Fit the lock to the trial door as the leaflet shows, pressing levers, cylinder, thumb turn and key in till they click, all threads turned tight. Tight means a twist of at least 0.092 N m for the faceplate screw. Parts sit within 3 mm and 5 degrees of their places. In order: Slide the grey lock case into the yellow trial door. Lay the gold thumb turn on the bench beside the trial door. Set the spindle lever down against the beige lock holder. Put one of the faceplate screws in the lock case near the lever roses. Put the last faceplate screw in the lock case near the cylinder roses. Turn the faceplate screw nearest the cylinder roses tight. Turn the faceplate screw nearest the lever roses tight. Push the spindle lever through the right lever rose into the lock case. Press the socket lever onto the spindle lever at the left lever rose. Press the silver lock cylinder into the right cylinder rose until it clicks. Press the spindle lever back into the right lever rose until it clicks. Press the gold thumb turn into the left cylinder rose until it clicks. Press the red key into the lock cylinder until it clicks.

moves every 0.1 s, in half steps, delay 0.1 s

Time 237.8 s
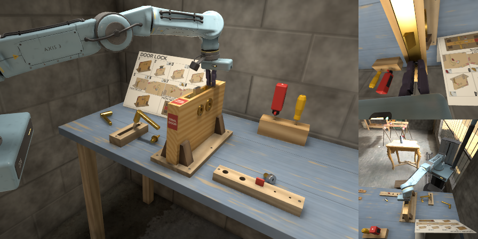C524 R530568467512599506412508546007e452521425

hold
R502504500503524503500
R502504500507564504500
R504504501511594507500
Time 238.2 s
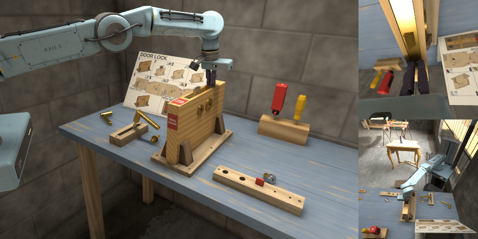C524 R530568467511599506415506552007e452522425

R504504499513604507500
R504504499509590506500
R503504497505550503500
hold
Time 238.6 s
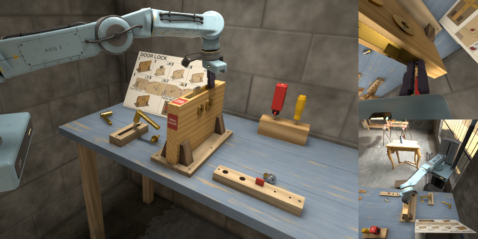C524 R531568467512599506471498596007e453523426

hold
R501504496501534502500
R501504494507566506500
R501504494509580506500
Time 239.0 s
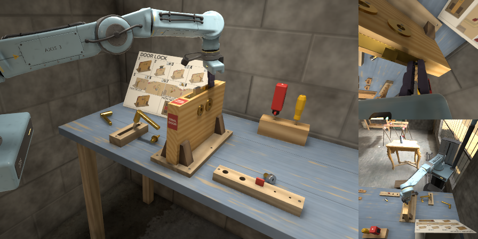C524 R531568467512599506489495599007e452523426

R501504494509576506500
R501504494505548505500
R502504492501518502500
hold
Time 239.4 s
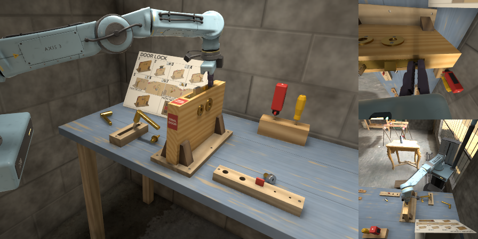C524 R531568467512599507531490595007e452523426

hold
R501502496
R500502500500500500510
R500502500500500500509
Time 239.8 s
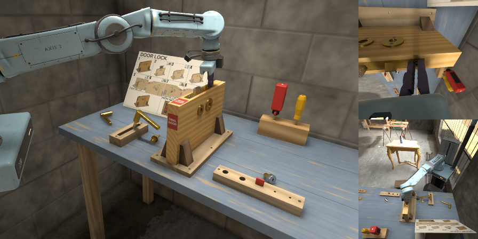C524 R531568467512599507531490594007e452523426

R500502500
hold
hold
R502498500
